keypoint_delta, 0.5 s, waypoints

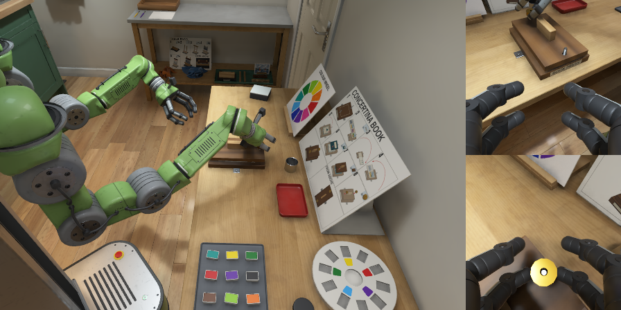R 127 667 800, 44 73 52, 77 0 -64, 38, tips 18 -27 147, 18 27 147, -18 20 145, -18 -20 145. L -160 642 912, 70 58 -41, -50 0 -86, 42, tips 18 29 147, 18 -29 146, -18 -29 146, -18 29 147. Base. Camera 1539, 2 68 73, 100 -3 0

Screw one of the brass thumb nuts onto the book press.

R499494499496501503503501497t500498500i500502500m500508502r500491502 L500500500497500495501499503t500500500i500500500m500500500r500500500 B500500500
